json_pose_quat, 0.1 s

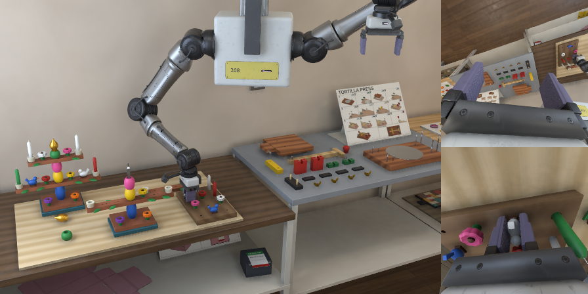R 207 -241 52, 0 0 -100, -87 -49 0, 19. L 405 414 719, 0 0 -100, 0 -100 0, 94. Base. Camera 1999 90 1037, -92 -10 -39, -11 99 0
{"right": {"position": [0.207, -0.241, 0.052], "rotation": [0.001, 0.864, -0.503, 0.000], "gripper": 0.019}, "left": {"position": [0.405, 0.414, 0.719], "rotation": [0.000, -1.000, 0.000, 0.000], "gripper": 0.094}, "base": [0.000, 0.000, 0.000]}

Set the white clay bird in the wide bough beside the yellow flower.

{"right": {"position": [0.207, -0.241, 0.056], "rotation": [0.002, 0.864, -0.503, 0.000], "gripper": 0.014}}
